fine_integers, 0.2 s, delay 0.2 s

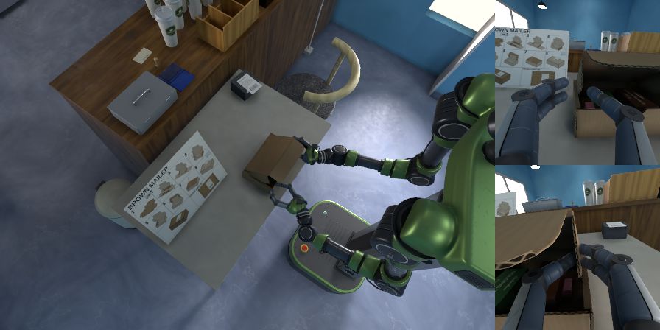R 520 -100 888, 100 2 -2, 2 -100 -1, 0, tips 0 -6 142, 12 9 145, -12 9 146. L 453 135 895, 100 -6 6, -6 -100 -5, 28, tips 0 23 145, 12 -22 146, -12 -22 146. Base. Camera 357 579 2170, 19 -34 -92, -83 -56 4
51992,-10022,88832,-22280,-136,-21918,0,0,-583,14151,1151,877,14484,-1151,945,14559,45286,13455,89488,21389,-1179,22815,2788,0,2322,14534,1151,-2169,14645,-1152,-2184,14617,0,0,0

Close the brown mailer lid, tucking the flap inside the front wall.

52011,-10032,88636,-22333,-145,-21855,0,0,419,13648,1152,-162,14074,-1151,-209,14030,49607,19304,90501,16303,-6813,26901,3915,0,2837,14537,1152,-2614,14647,-1151,-2703,14621,8,8,-2
